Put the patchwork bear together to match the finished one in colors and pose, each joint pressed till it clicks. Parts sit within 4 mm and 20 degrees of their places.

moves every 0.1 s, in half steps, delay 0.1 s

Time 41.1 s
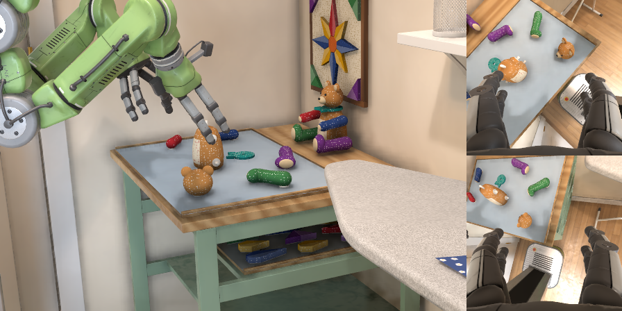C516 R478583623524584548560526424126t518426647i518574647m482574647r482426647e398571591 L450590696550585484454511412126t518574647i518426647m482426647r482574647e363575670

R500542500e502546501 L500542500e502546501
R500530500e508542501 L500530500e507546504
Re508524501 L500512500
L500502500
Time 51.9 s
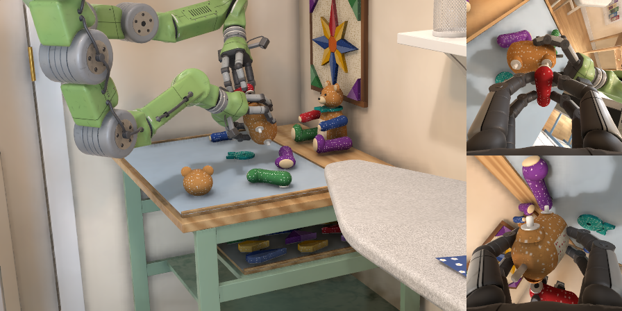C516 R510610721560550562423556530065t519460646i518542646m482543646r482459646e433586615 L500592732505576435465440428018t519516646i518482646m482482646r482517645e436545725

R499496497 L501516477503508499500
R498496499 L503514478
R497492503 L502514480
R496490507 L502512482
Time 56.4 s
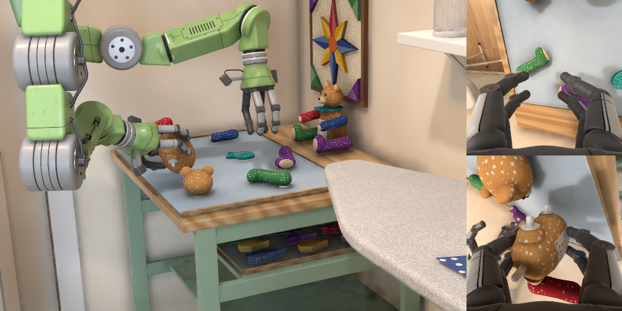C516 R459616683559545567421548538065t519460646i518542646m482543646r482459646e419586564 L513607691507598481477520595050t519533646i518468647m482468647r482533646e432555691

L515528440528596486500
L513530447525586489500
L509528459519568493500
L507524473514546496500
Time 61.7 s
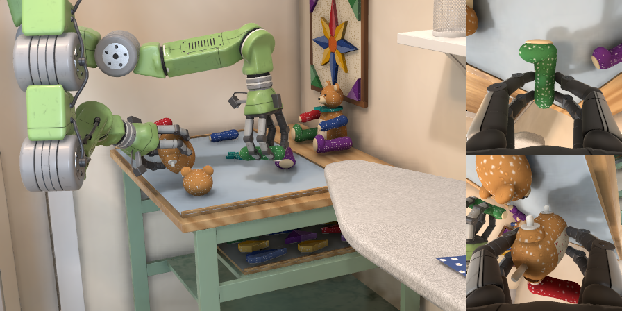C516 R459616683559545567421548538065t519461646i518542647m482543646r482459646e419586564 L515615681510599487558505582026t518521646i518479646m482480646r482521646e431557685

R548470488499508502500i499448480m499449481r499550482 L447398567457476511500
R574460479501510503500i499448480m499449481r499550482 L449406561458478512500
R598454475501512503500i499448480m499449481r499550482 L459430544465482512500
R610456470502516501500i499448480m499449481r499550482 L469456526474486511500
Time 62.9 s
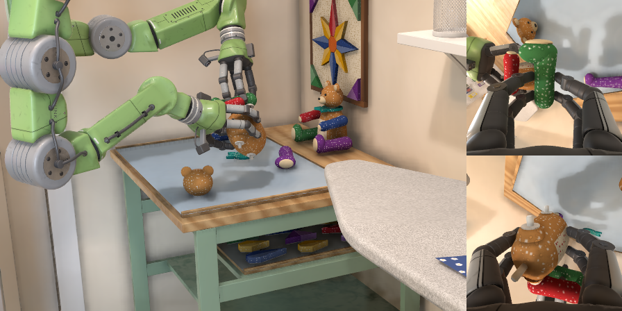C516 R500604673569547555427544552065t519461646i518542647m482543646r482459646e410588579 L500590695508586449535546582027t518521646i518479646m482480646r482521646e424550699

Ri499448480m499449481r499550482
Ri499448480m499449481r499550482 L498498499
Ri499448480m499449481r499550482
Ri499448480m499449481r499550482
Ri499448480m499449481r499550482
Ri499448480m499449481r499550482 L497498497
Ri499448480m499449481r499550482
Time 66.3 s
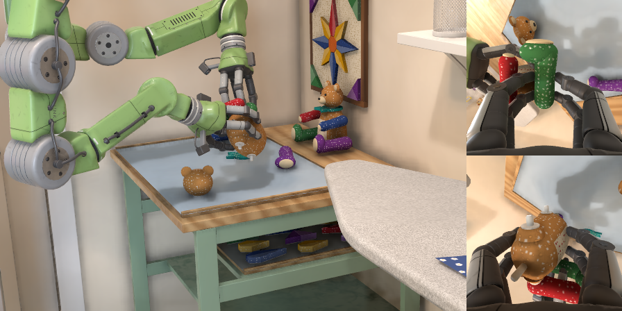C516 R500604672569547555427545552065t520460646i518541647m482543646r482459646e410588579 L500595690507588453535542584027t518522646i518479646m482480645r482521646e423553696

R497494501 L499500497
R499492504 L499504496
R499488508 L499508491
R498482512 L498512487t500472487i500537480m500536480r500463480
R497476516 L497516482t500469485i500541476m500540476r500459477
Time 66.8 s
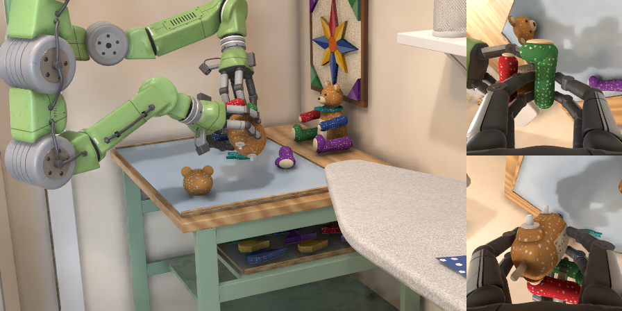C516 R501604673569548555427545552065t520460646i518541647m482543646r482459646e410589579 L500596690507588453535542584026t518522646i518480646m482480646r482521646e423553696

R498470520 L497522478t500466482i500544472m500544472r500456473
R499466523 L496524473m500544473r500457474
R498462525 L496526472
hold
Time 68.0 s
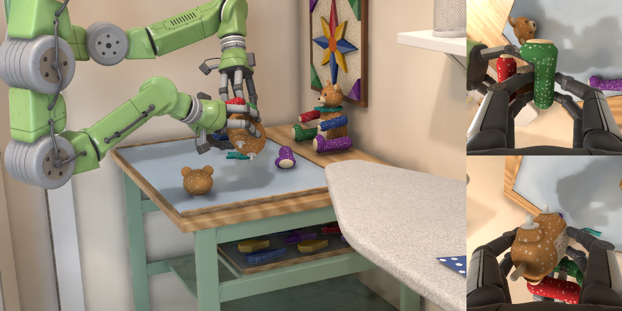C516 R500604673568547556427544552065t520460646i518541646m482543646r482459646e410588579 L500596690507588453536542583026t518521645i518479646m482480646r482520645e423553696

hold
Lt500475488i500536481m500535481r500466483
L498496499t500491497i500513496m500513496r500487496
Lt500501500i500499500m500500501r500500501
Lt500501500i500499500m500499500r500501500
L499494502t500502500i500499499m500500499r500501500
L499490504t500502500i500498499m500500499r500502499
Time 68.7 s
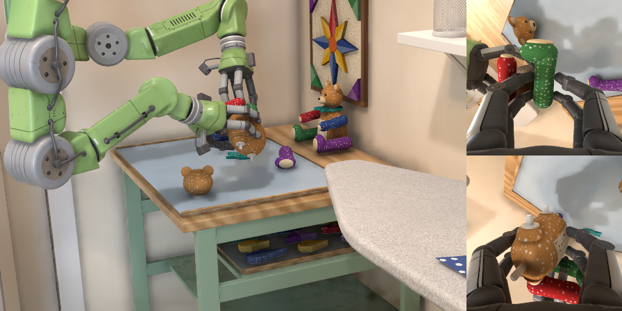C516 R500604672568547556427544552065t520460646i518541647m482543646r482459646e410588579 L500596690507588453535542584030t518523646i518477647m482476647r482522646e423553696

L497480510t500505500i500494499m500495499r500505500
L494470519502498501500t500503500i500495499m500498499r500504500
R498496499497500497500 L490470537504496501500t500503501i500495500m500495500r500505501
R500496500494498494500 L488474557508492502500m500497500
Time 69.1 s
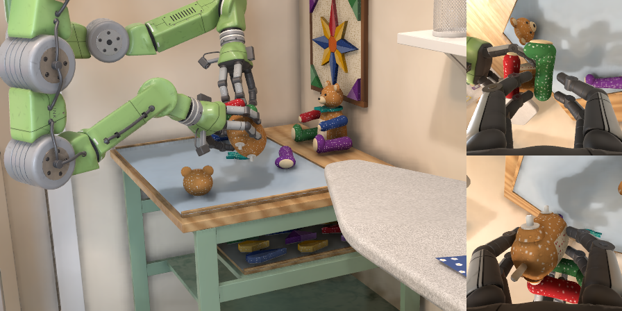C516 R500604672569547555427545552065t520460646i518541647m482542646r482459646e410588579 L500591693508588454534541584039t518527646i518472646m482473646r482526645e423551697

R503498505480492485500 L485494581513486506500t501502501
R506500508464486474500e508504507 L483514600518480508500e497486524
R510502514445478462500 L481532614521476507500r500501500e496498526
R515504519429472452500e515500513 L478538621523474505500e493508527
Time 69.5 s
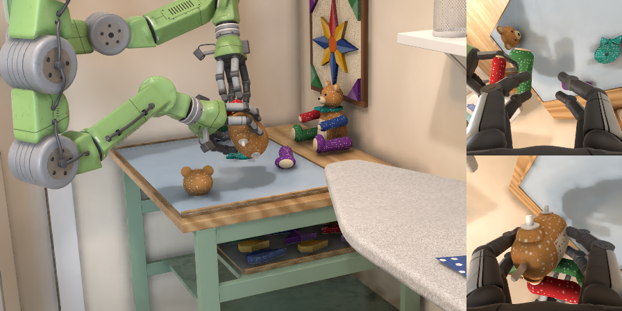C516 R502605673571548552431562537065t520460646i518541647m482543646r482459646e411589580 L497592711509593463523534591043t519529647i518471646m482470646r482528646e423548701

R519502527420466447500e531506535 L476544622525472506500e493514527
R518504529416462448500 L478546623526470504500
R519502531413460449500 L478546623524470503500
R519502531413458451500 L480542624525470502500
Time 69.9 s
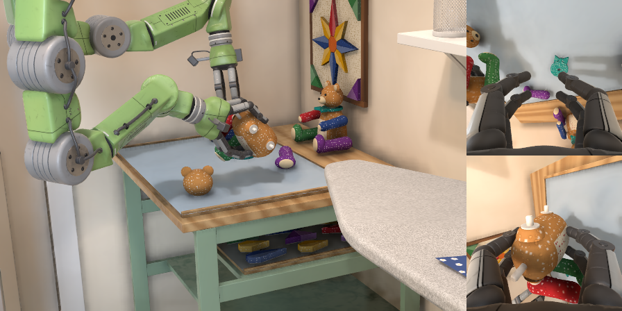C516 R506606679577547543459588478065t520460646i518541647m482543646r482459646e417590586 L492601737511598481503519598043t519529647i518471646m482470646r482529646e421550707

R519504531414456454500 L478544621525470500500
R519504531413454456500 L478546621526470498500
R518502529413452456500 L480546615524472497500
R517502526413452456500 L484544604522474497500
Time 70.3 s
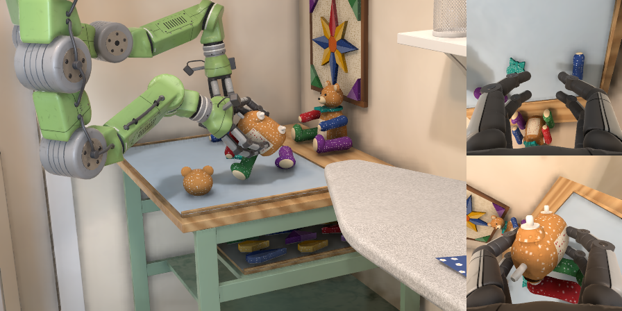C516 R510607686580546539502563422065t520460646i518541647m482543646r482459646e422590594 L488611763512599499482503598043t519529647i518471646m482470646r482529646e421554714

R516504524415452456500 L489540580518480497500
R516502522418450455500 L493534556513486498500
R514502517418448455500 L497522530509492499500
R511502512422450456500 L499510510
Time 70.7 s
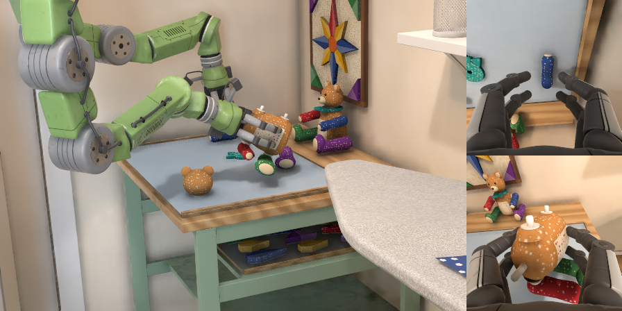C516 R514608691581543540544502410065t520460646i518541647m482543646r482459646e425589599 L486619779513599510470494595043t519529647i518471646m482470646r482529646e422557719

R508500509432456462500 L498502499
R507500504445466470500 L499500497
R504500501464478480500
R502498501481486488500
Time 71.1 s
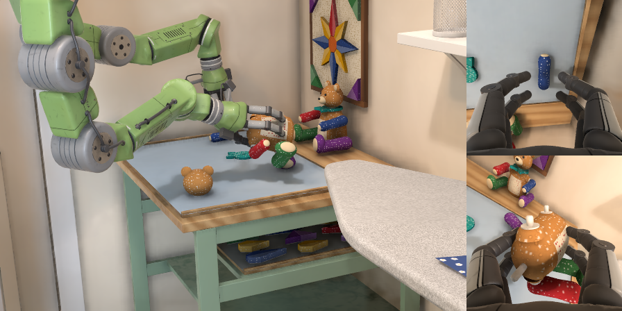C516 R516609693580542543560453436065t520460646i518541647m482542646r482459646e426588600 L486620780513598512469493595043t519529647i518471646m482470646r482529646e421558720

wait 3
R499498497500500500500
hold
L499496496
hold
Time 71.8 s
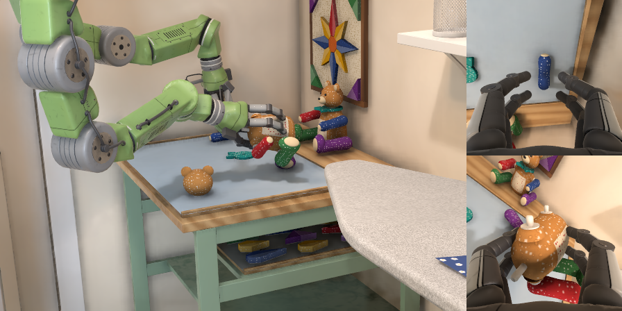C516 R516609694579542545561447441065t520460646i518541647m482542646r482459646e426588600 L486620780513598512469493595043t519529647i518471646m482470646r482529646e422558720

hold
hold
L501508498
L504522499
L508538502
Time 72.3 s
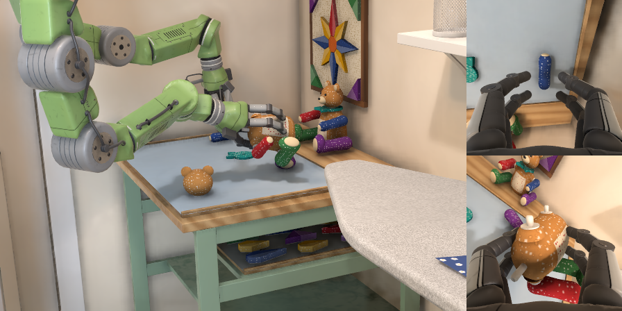C516 R516609694579542545561447441065t520460646i518541647m482542646r482459646e426588600 L486620780513598512469493595043t519529647i518471646m482470646r482529646e422558720

L509544505t500496499i500502500m500502500r500498500
L506542502502500501500t500494499i500504500m500504500r500496500
L504528501
L500514500t500496500i500504500m500504500r500496500
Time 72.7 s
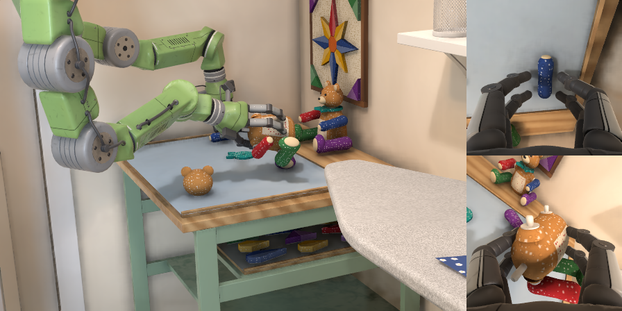C516 R516609694579542545561447441065t520460646i518541647m482542646r482459646e426588600 L488629781512599511469493595038t519526646i518472646m482472646r482528646e424559721

L499504497t500496500i500504500m500504500r500496500
Ri499449480m499449482r499550482 Li500504500m500504500r500496500
Lt500496500i500504500m500504500r500496500
Lt500496500i500504500m500504500r500496500
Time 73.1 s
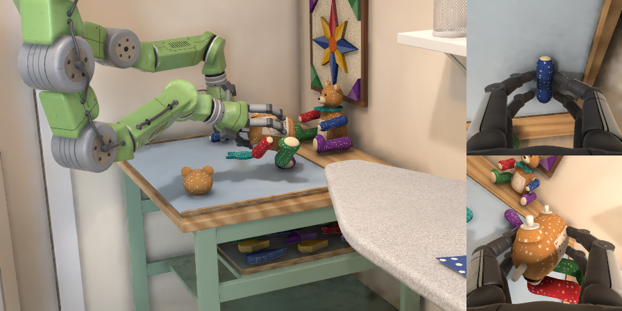C516 R516609694579542545561447441065t520460646i518541647m482542646r482459646e426588600 L488631781512598512469492595028t519521646i518477646m482476646r482523646e424559721

Li500504500m500504500r500496500
Lt500501500i500499500m500504500r500496500
Lm500499500r500496500
Lt500493498i500510497m500509497r500491497
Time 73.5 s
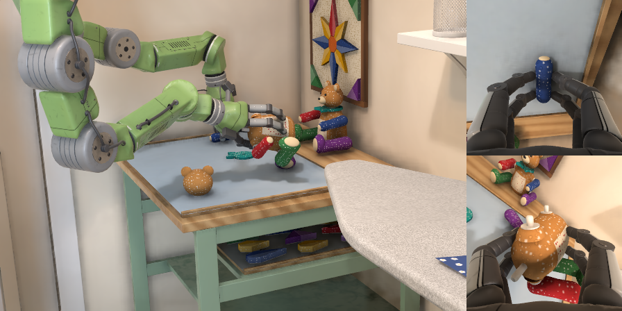C516 R516609694579542545561447441065t520460646i518541647m482543646r482459646e426588600 L488631781513598512469492595025t519519647i518479647m482480646r482519646e424559721

Lt500479492i500529488m500528488r500473488
Lt500469484i500543476m500543475r500459475
Lt500468482i500545472m500544472r500457471
L499496497t500468481i500544472
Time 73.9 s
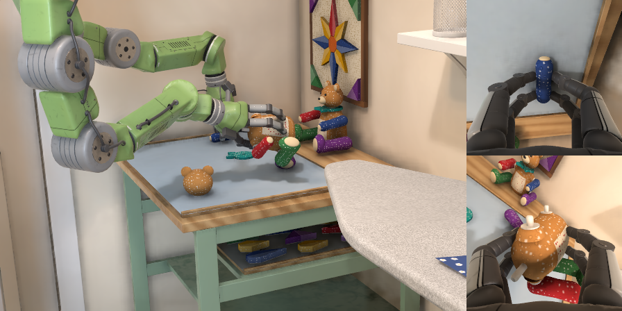C516 R516609694579542545561447441065t520460646i518541647m482543646r482459646e426588600 L488631781513598512469492595020t519517646i518481646m482482646r482516646e424559721

Ri499449481m499449482r499550482 L499490497m500542473
Ri499449481m499449482r499550482 L499480496r500459472
Ri499449480m499449482r499550482 L502464486496494501500t499469482
Ri499449480m499449482r499550482 L507452473489484501500
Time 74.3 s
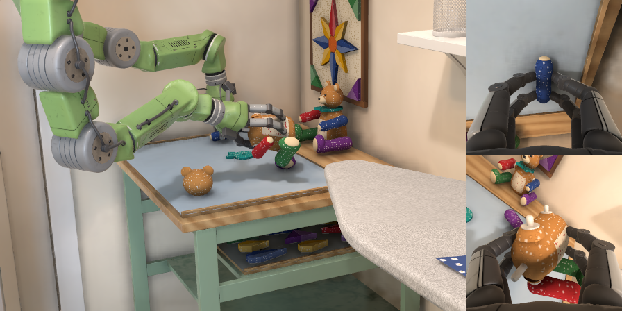C516 R516609694579542545561447441065t520460646i518541647m482543646r482459646e426588600 L488630781513598512469492595019t519517645i518481646m482482646r482516645e424559721

Ri499449480m499449482r499550482e501502503 L516440450482468503500e518468497
Ri499449481m499449482r499550482 L523436428475456507500
Ri499449481m499449482r499550482 L530434407467442513500
Ri499449480m499449482r499550482 L534434393462434515500
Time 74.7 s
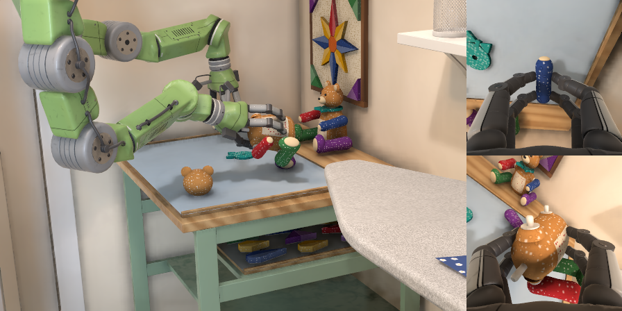C516 R516609694579542545561447441065t520460646i518541647m482543646r482459646e426589600 L491619772509600503451502587019t518517645i518481646m482482646r482516645e426554720

Ri499449480m499449482r499550482 L536434388460430519500
Ri499449480m499449482r499550482 L535436389461430523500
Ri499449480m499449482r499550482 L535434389464432528500
Ri499449480m498449482r499550482 L536434388464432533500
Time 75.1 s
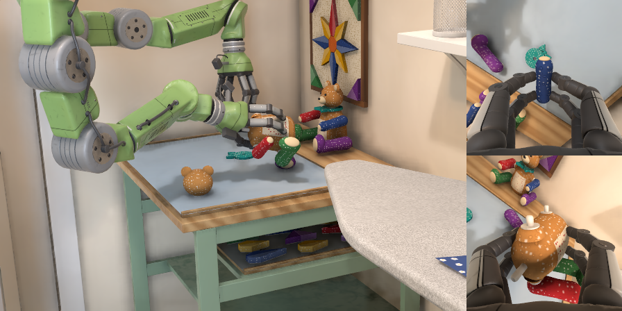C516 R516609694579542545561447441065t520460646i518541647m482543646r482459646e426589600 L499606750501598479416512553019t518517645i518481646m482482646r482516645e434546718

Ri498449480m498449482r498550482 L534436385467434538500
Ri498449480m498449482r498550482 L534436387468436542500
Ri498449480m498449482r498550482 L533442391470440543500
Ri498449480m498449482r498550482 L531450396474446542500e538470487
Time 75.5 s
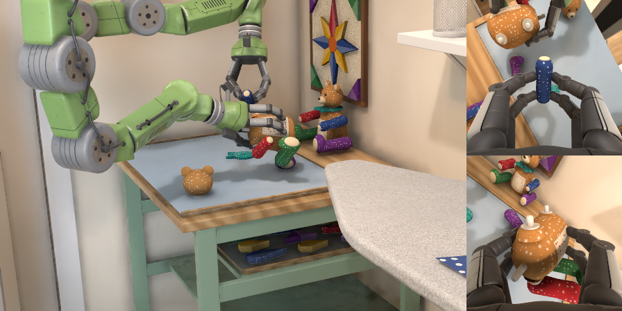C516 R516609694579542545561447441065t520460646i518541647m482543646r482459646e426589600 L506593727492590456400495507019t518517645i518481646m482482646r482516645e443538716

Ri498449480m498449482r498550482 L523468409480458536500
Ri498449480m498449482r498550482 L515482427486470525500
Ri498449480m498449482r498550482 L505498451491484514500
Ri498449480m498449482r498550482 L499506470496492505500t500471484i500541475m500539476r500462476
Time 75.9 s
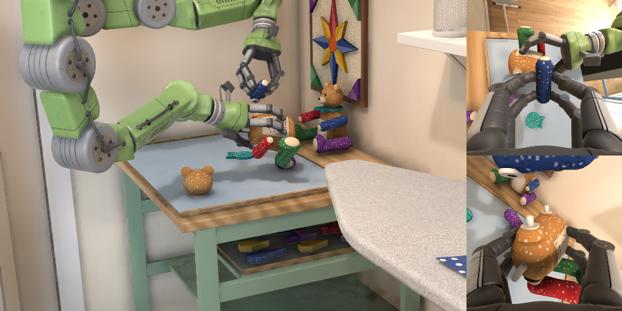C516 R516609693579542545561447441065t520460646i518541647m482543646r482459646e426589600 L511586708487580441407470480019t518517645i518481646m482482646r482516645e449536713

Ri498449480m498449482r498550482 L498506487497498501500t500477488i500534482m500532483r500469483
Ri498449480m498449482r498550482 L497502495t500478489i500533483m500531484r500471484
Ri498449480m498449482r498550482
Ri498449480m498449482r498550482 Lt500477489
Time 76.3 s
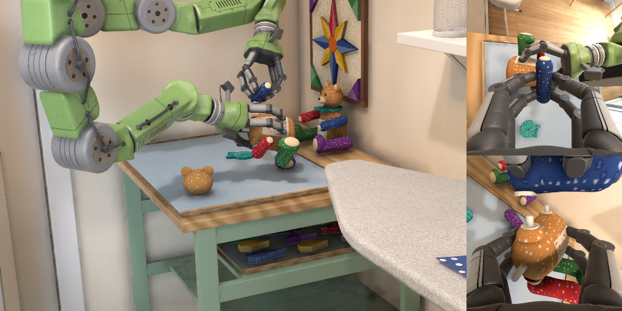C516 R516609693579542545561447441065t520460646i518541647m482543646r482459646e426589600 L512587704487578439408467477020t518517646i518481646m482482646r482516645e449538712

Ri498449480m498449482r498550482
Ri498449480m498449482r498550482
Ri498449480m498449482r498550482
Ri498449480m498449482r498550482
Ri498449480m498449482r498550482 L496498499
Ri498449480m498449482r498550482
Ri498449480m498449482r498550482 L494498498
Ri498449480m498449482r498550482
Ri498449480m498449482r498550482 L496498499
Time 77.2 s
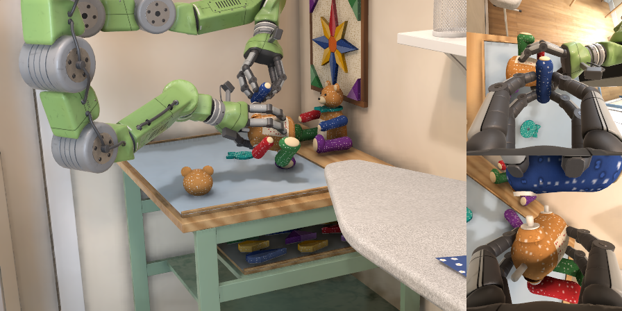C516 R516609694579542545561447441065t520460646i518541647m482543646r482459646e426589600 L512587704487578439408467477020t519517646i518481646m482482646r482516645e449538712

Ri498449480m498449482r498550482
Ri498449480m498449482r498550482 L497500497
Ri498449480m498449482r498550482 L496504492501498498500
Ri498449480m498449482r498550482 L496510486
Ri498449480m498449482r498550482 L498514480499498496500
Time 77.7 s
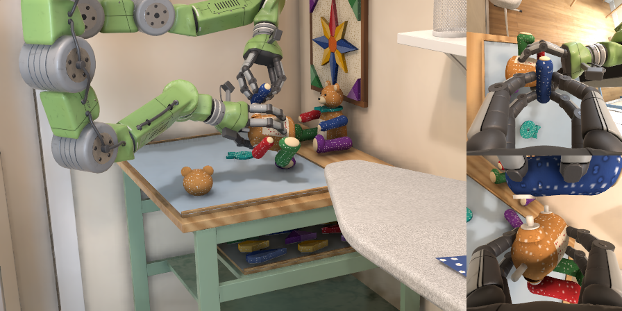C516 R516609694579542545561447441065t520460646i518541647m482543646r482459646e426589600 L512588704488578439408467477020t519517646i518481646m482482646r482516645e448539711

Ri498449480m498449482r498550482 L498516479
R498496499i498449480m498449482r498550482 L497518478
R497494501i498449480m498449482r498550482 L495516482
R498490506i498449480m498449482r498550482 L497516484
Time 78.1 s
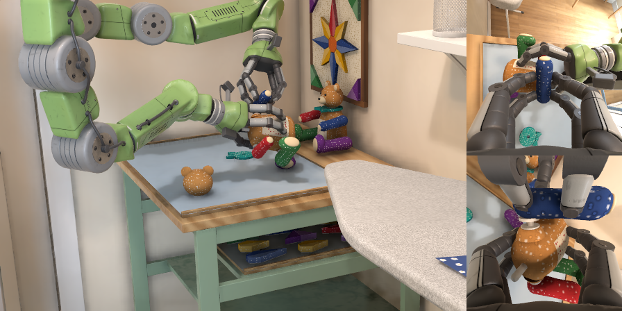C516 R516609694579542545561447441065t520460646i518541647m482543646r482459646e426589600 L512592700489578438408469476020t519517646i518481646m482482646r482516645e447544709

R497484510i498449480m498449481r498550481 L499514485
R498476514i498449480m498449481r498550482 L497516482t500474486i499537479m499535481r499466481
R498470520 L494518479t500470484i499540476m499538478r499462478
R497464522 L495522477t500468482i500543473m500541474r500458473
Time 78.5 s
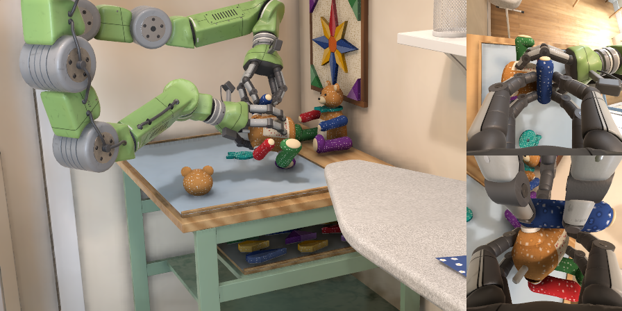C516 R516609694579543544561448441065t519461646i518542646m482543647r482459646e426588601 L512593699490578439408469476020t519518646i518482645m482484645r482517645e446546708

R495462522 L493524475
R495460522 Lr500457473
R495464515 L493516483i500541474m500539476
R494474506 L492508491
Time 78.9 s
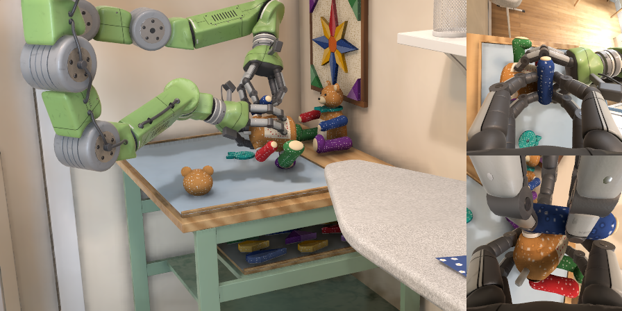C516 R517609695579543544561448441064t519462645i518542646m482542647r482459647e427588602 L512594698490579439408469475019t519519646i518483644m482486643r482518645e446547708

R494484498 L492500498
R494494492 L494494505
R497498491 L496492507
R498502493
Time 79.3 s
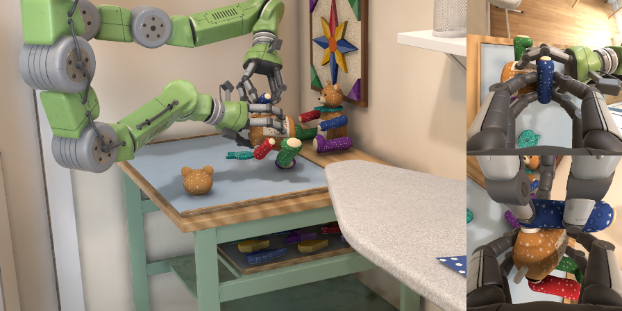C516 R516609694579541545561447441064t520461646i518541647m482542646r482459647e426589600 L512593699489578438408468476019t519518646i518483645m482484644r482517645e446546708

Ri500450481m500451483r500551481 L498496506
Rt499534490 Li500542473m500541473r500458473
hold
hold
Lt500482493i500524490m500523490r500476490
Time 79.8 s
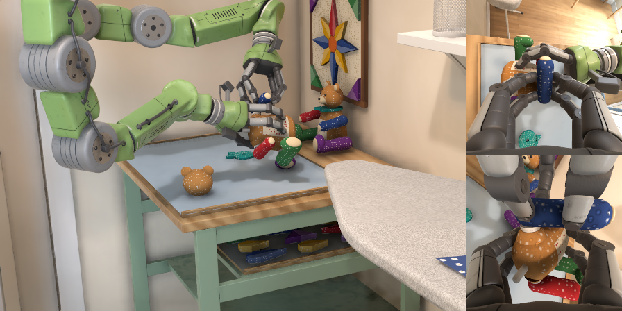C516 R516609694579542544561447441064t520461646i518541647m482542646r482459647e426589601 L512593699489578438408468476020t519518646i518482645m482484645r482518646e447545709

L497496503t500499500i500501500m500501500r500499500
R498502493 Lt500501500i500499500m500499500r500501500
Lt500501500m500499500
L497494503t500502499i500499499m500499499r500501499
L498492506t500502499i500498499m500499499r500501499
L500484513t500503500i500497500m500497500r500503500
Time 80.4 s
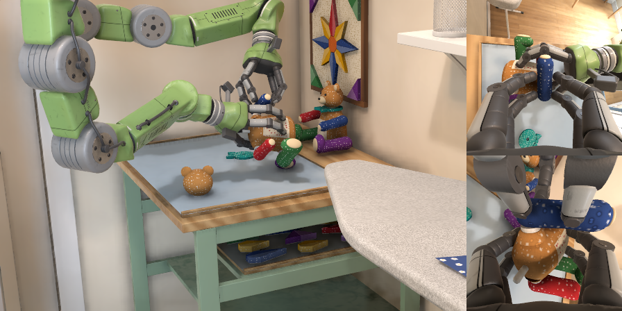C516 R516609693579542544561447441064t520461646i518541647m482542646r482459647e426589600 L512592700489578438408469476025t519521646i518480645m482482645r482520646e446545709

R495498496 L502478520503500497500r500503500
R485496495501496503500 L507484530512502489500t500508501i500491501m500490501r500509501
R471494491502492507500 L510498535523504482500t500509501i500490501m500489501r500510501
R449490482503486511500 L514522536536508474500
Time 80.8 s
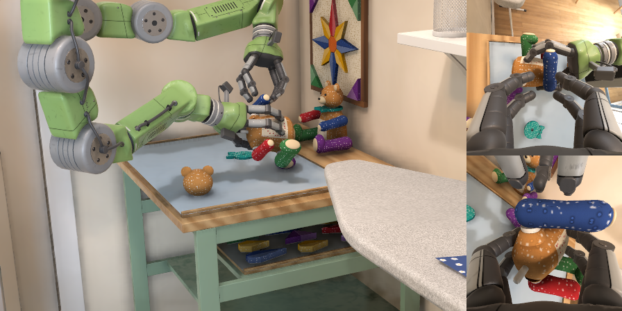C516 R515609693578543546563448442064t520461646i518541647m482542646r482459647e425589599 L513590705493581442406474476036t519527646i518475646m482476645r482526646e447543710

R431486474503482516500 L517546533548512467500m500494501
R425484472503480518500 L521564532556514463500
R433486474503480516500 L522572530560514462500
R453490483503486511500 L522576530560514464500
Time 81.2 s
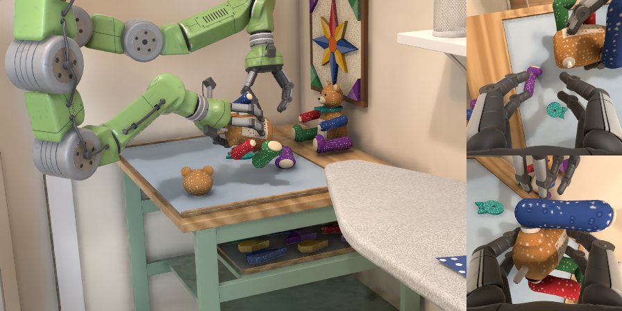C516 R501607688567550556575457449064t520461646i518541647m482542646r482459647e419589590 L518600713510596473402504480047t519532647i518469646m482468646r482532647e442553705

R474496490502492507500 L521574528555514471500
R490498497 L518562523543510478500i500499500
L514548515530506486500
L508530507515504492500
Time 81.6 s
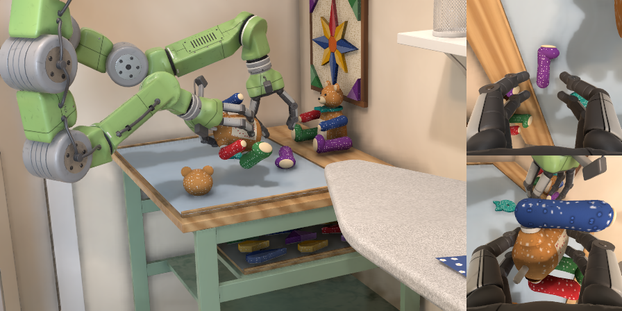C516 R496606687561552560579461453064t520461646i518541647m482542646r482459647e416588586 L523614720526596504404526494048t519532647i518468646m482468646r482532647e433566697

L504512501
hold
hold
hold
L500510500
